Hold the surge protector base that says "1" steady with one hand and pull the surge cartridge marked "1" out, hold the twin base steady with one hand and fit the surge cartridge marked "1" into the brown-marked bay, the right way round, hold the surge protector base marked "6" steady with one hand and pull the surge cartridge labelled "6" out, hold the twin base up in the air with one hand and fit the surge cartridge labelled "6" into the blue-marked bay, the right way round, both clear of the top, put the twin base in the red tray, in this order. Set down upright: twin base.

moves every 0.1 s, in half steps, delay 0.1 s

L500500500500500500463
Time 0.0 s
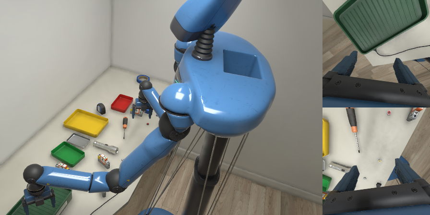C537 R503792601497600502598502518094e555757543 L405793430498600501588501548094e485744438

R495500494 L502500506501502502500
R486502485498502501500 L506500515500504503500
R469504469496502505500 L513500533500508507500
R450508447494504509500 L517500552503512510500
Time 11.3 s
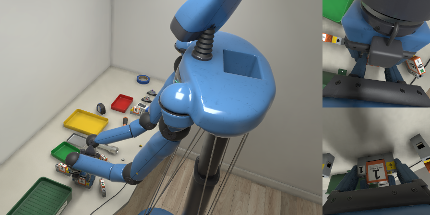C537 R432833500485582445596500473089e512750544 L433826502508594532596501473045e501751455

R507518502 L496476501
R507520502
hold
L494478502
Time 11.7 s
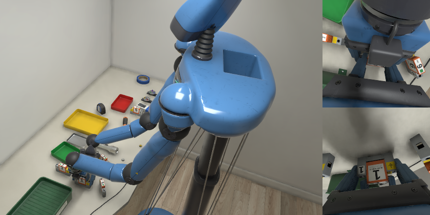C537 R432833500485582444596500473089e512750544 L433825502508594532596501474045e501751455

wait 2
R508520501
L496476501
R508522501 L494474502
L494474502
R510520500 L491476502
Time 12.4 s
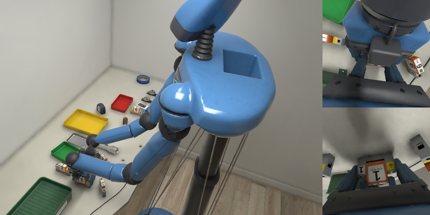C537 R432833500484582445596500473089e512750544 L433823502509594532596500473045e500751455

L493492500
L493496500
R511522502
hold
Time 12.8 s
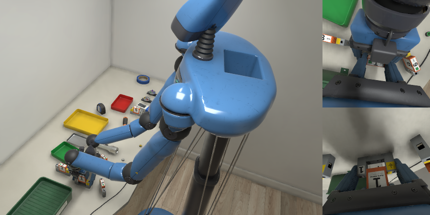C537 R432833500484582445596500473089e512750544 L433821502510594532596499473045e500751455

hold
R510518500 L494496502
R509516498 L496492501
R506510498 L499486498
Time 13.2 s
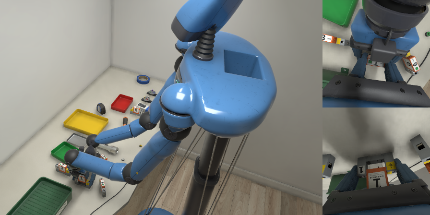C537 R432833500484582445596500473089e512750544 L433821502509594532596499473045e500751455

R503504498 L500480497
R503502498 L503472498
R500500497 L503466498
L502472499
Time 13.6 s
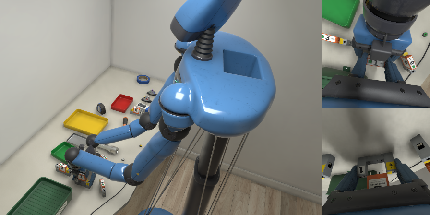C537 R432833500485583446596500473089e512750544 L433815502508594533596501474045e503752454

L502482499
L500490500
hold
hold
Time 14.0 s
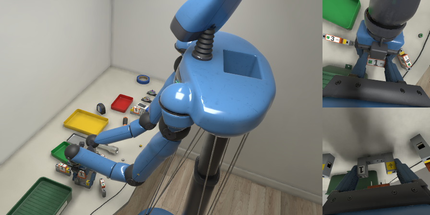C537 R432833499485583446596500473089e512750544 L433812502508594533596500474045e503752454

hold
R502500499500500500510
hold
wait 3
R500498500
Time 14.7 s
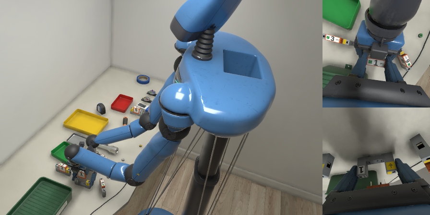C537 R432833499485583446596500473094e512750544 L433812502509594533596500474045e503752454

R500496503
R502492506
R504486509 L500498500
R505478514 L501496502
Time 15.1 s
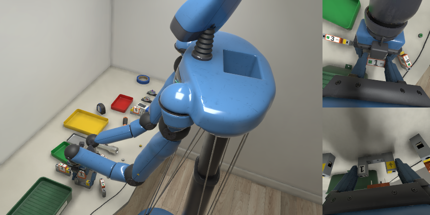C537 R433832500485583446596500473094e514751544 L433812502509594533596500474045e503752454

R504470519
R507464522 L502496499
R506462525503504500460 L504492495499508506500
R508464527507508500460 L506486488497518512500
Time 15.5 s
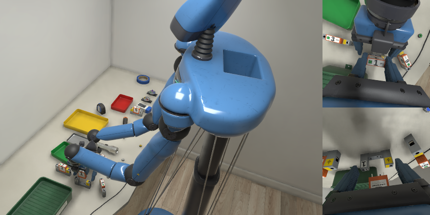C537 R434825505484583446596500473094e520753546 L433811502508594532596501473045e504752454

R506462528514514499460 L510480480492530523500
R507460530522522499465 L514474472490544533500
R509460531526528501500 L518468464485554536500
R507460532527530502500 L520464460479560538500
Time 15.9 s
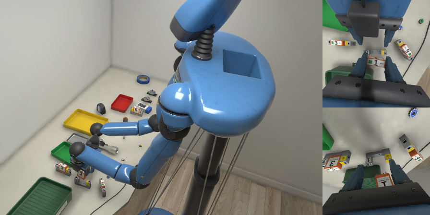C537 R435816512479589460592504460054e528755547 L435806496497597526583517447045e513755451

R507462532525530504500 L519466463478560537500
R506466528524528505500 L517470467477556532500
R504474522518522504500 L512476473481544524500
R502482516512514503500 L507484482486528515500
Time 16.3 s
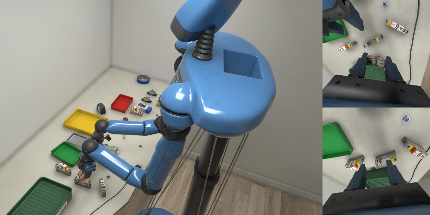C537 R437808518469594483580516443052e533756546 L440799488479597515546523414045e524757447

R500490510507508502500 L503492490492516509500
L500496497
R500500500
hold
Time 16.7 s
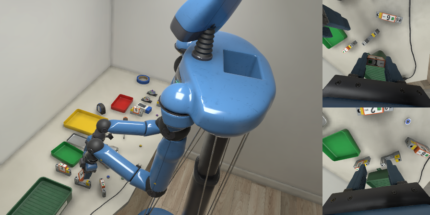C537 R437806520467594489577520439052e534756546 L440797486475596512535521409045e526757446

hold
B499498498
B498490491
B496480483
B493471475
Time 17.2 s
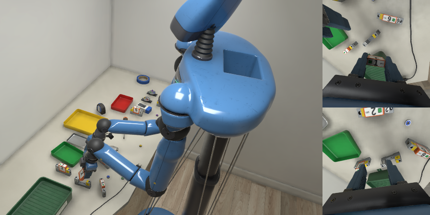C537 R438806524467594490576520438052e537756551 L441797490476596513534521408045e526757452

B490464468
B489458463
B489455461
B488455460
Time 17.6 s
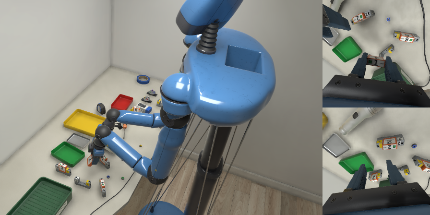C537 R449806554466594493569519430052e551756570 L449797520477596515524521405045e529757473

B488458462
B490463466
B493470473
B495478480
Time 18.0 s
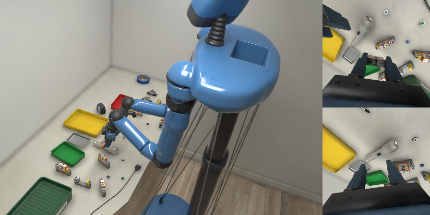C537 R465806583465594496561519423052e566756587 L460797549478596517513520403045e534757492

B497487488
B499493494
B501490491
B501479482
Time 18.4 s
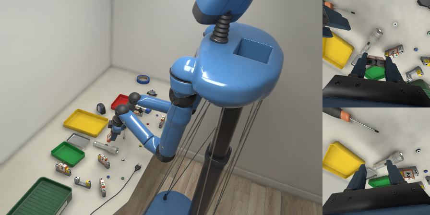C537 R470806591465594498558520421052e570756592 L464797558479596518510521403045e536757498

B501466472
R508500514 B501456464
B501450458
B501449457
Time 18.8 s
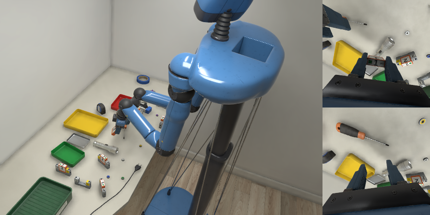C537 R482806616466594502550520416052e584756609 L473797583481596521501521402045e540757519

B500451458
B500456462
B500464468
B501474477
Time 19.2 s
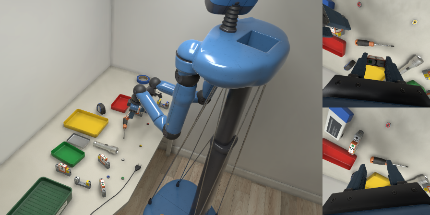C537 R503806648466594505540519410052e601756626 L490797617484596522489520403045e546757542

B501485486
B501492493
B504488489
B508475478
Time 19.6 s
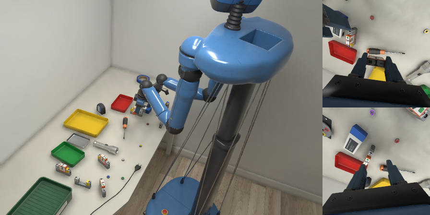C537 R510806657466594507536519409052e607756631 L495797626485596523484520403045e549757550

B512461466
B514451457
B515446453
B515445452
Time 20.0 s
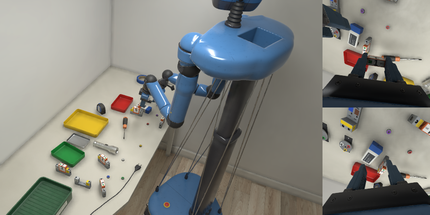C537 R527806683468594511525520405052e623756649 L509797655488596525474521406045e555757576

L502498496 B514450456
B512459463
B508471473
B504485485
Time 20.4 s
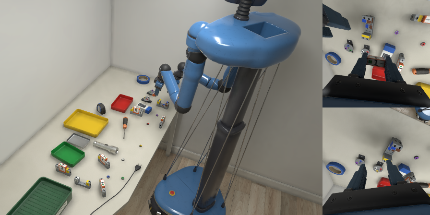C537 R552807713468594514513519403052e640756664 L531797687490596525462520410045e564757599

hold
hold
hold
hold
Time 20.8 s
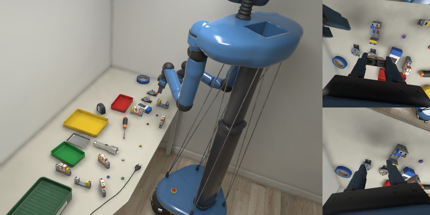C537 R554806715469594515511520403052e641756665 L533797689491596526460521411045e564757600

hold
hold
R502502499500502503500 L504500502497508502500
R501504492500504503500 L504504502494520505500
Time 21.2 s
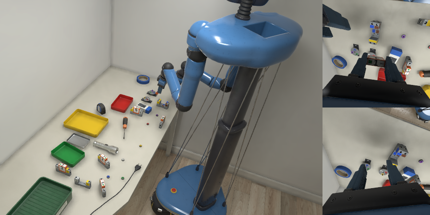C537 R554806715469594515511520403052e641756665 L533797689491596526460520411045e564757601

R501510482499508508500 L505510504488536507500
R501518474498514514500 L508514507477552510500
R503526468497520520500 L512518509470564510500
R508530464495522524500 L516520511466572511500
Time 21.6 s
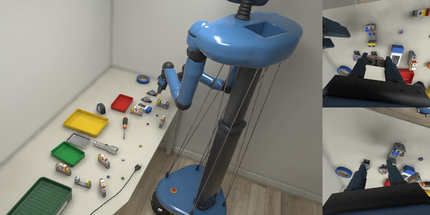C537 R554810710463591517501519402052e648757661 L534800690492598516432506427045e562756608

R510532460494522525500 L516520511463574508500
R507532460494522525500 L514520509464574502500
R506532458491522524500 L513520508463574498500
R506530458491522524500 L512520509462574493500
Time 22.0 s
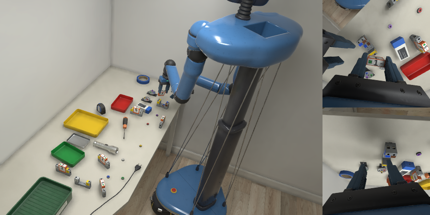C537 R556817702450584521481513403052e658757655 L538805693490599492403489477045e561753621

R505528461492520523500 L512518509464568489500
R506526465491516522500 L512514509469560489500
R505518476493512518500 L509510506478544491500
R504512485497508510500 L505506504487528492500
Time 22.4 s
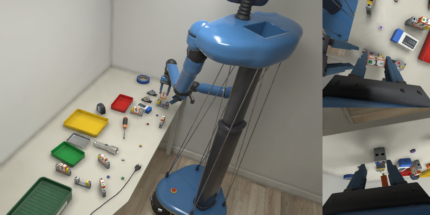C537 R557823694439576524466502406052e666757653 L540809694489595472404497528045e560748633

R501504492498502504500
L500498500499502498500
R499500498500500500500 L500498500500500500500
L500500500
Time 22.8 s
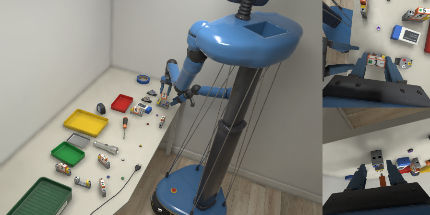C537 R558824692437574524464500407052e666757653 L541809695489594469407501536045e560748634

L500500500
L500500500
R498508501 L499506498
R491516502 L495514496
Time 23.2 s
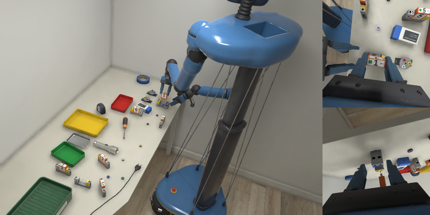C537 R557824692437574524464500407052e666757653 L540810695489594469407501536045e560748634

R484524502 L495518496
R479528506 L498518497
R477530510 L499516498
R477526510 L500516500
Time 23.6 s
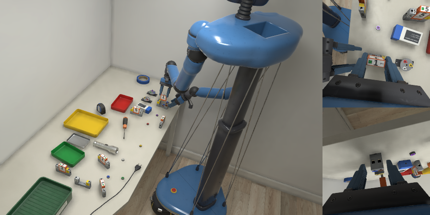C537 R554830693437574524464500407052e660757655 L540814694489594469407501536045e560748634

R482520506 L501512502
R488514504 L501506502
R494506502 L500502500
R500502500
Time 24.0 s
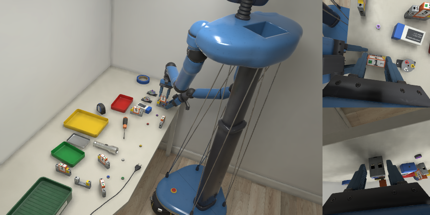C537 R550835695437574524464500407052e655758657 L540816694489594469407501536045e560747635

hold
R500500500502500499460
R500500500502500499460
R500500500500500500460
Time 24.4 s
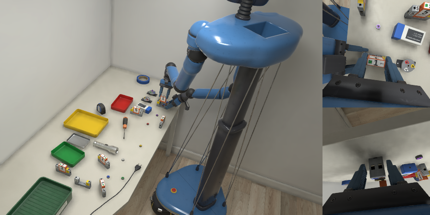C537 R550835695438574525464501407052e655758657 L540816694489594469407501536045e560747635

hold
R500498500500502500460
hold
hold
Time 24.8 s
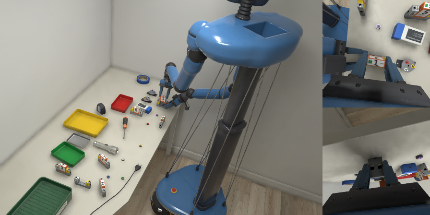C537 R550835695438574525463500407036e655758657 L540816694489594469407501536045e560747635

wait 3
L500500500
L500502500
L500506500
L501510502
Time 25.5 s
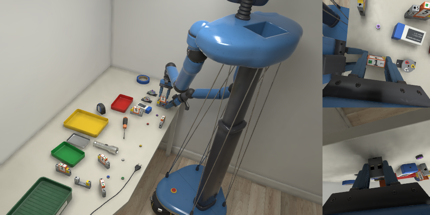C537 R550835695438574525463500407036e655758657 L540817694489594469407501536045e560747635

L501518502
L500526500501502502500
L500522500
L502514499
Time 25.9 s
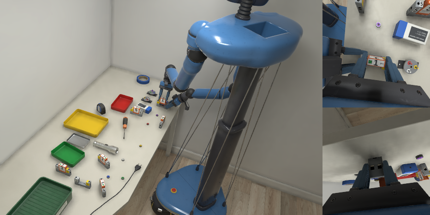C537 R550835695438574525463500407036e655758657 L540822694488594469407500537045e560747636

L502506499
L500502500
hold
hold
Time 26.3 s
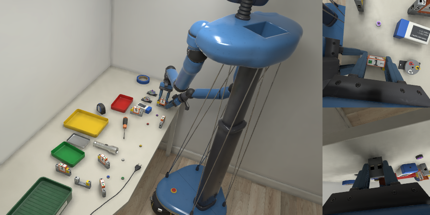C537 R550835695438574525463500407036e655758657 L540823694488594470407500537045e560747636

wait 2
R502500499
L502502499499498498500
L502506499
L500512497
L502518496
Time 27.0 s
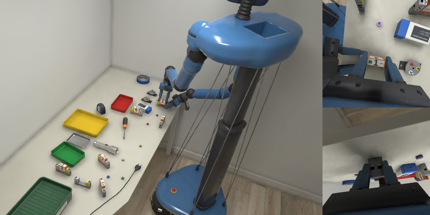C537 R550835695438574525463500407036e655758657 L540824694489594469407501536045e560746637

L502522493
L502522493
L501524492
hold
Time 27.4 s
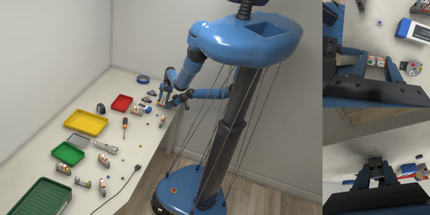C537 R550835695438574525463500407036e655757657 L540825694488594469407500536045e559746638

L501522492500500497500
hold
hold
L501524492
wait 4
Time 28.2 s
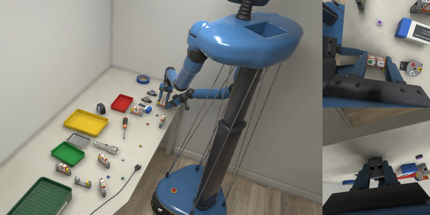C537 R550835695438574525463500407036e655758657 L540825694488594470407500536045e559746637

L503526490
hold
L502526489
hold
hold
